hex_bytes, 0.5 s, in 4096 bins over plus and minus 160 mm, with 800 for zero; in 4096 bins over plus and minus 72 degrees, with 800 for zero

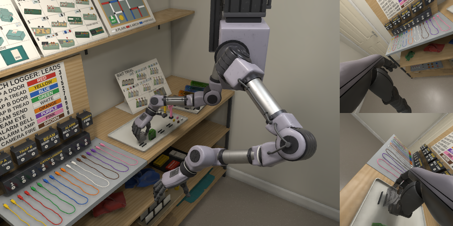R -183 992 1523, -14 99 10, -74 -3 -68, 40, tips 13 18 124, 24 80 126, 5 66 123, -13 69 122, -33 70 109. L -9 856 902, 0 100 0, 99 0 -11, 96, tips 15 12 123, 26 -105 124, 5 -106 125, -16 -106 122, -40 -102 103. Base. Camera 1060, -1 49 87, 100 2 0

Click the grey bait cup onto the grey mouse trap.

6E04614F087A809AA7BDD800800800800800800800800800800800800800800800800800800800800800000800800800800800800800800800800800800800800800800800800
